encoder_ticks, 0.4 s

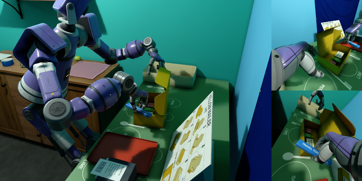R joints 73 47 -56 117 65 -65 -3, 456 -76 877, 0 0 -100, 49 87 0, 23, tips 15 28 124, 23 66 125, 6 66 125, -10 43 56. L joints 38 43 10 99 88 -81 -14, 474 275 920, -10 -52 -85, -87 46 -18, 70, tips 15 -4 124, 24 -89 126, 7 -90 125, -10 -40 66. Torso joints 414. Base. Camera 679 -955 1461, -23 85 -47, 97 25 -2
2882,2578,1416,3377,2791,1309,2016,23,15,28,124,23,66,125,6,66,125,-10,43,56,2482,2538,2162,3179,3054,1131,1885,70,15,-4,124,24,-89,126,7,-90,125,-10,-40,66,414,0,0,2048

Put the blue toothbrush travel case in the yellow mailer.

2866,2488,1401,3431,2565,1212,2327,9,16,41,120,23,59,124,6,59,123,-10,42,56,2482,2538,2163,3179,3054,1131,1885,70,15,-4,124,24,-90,126,7,-90,125,-10,-40,66,414,0,0,2048
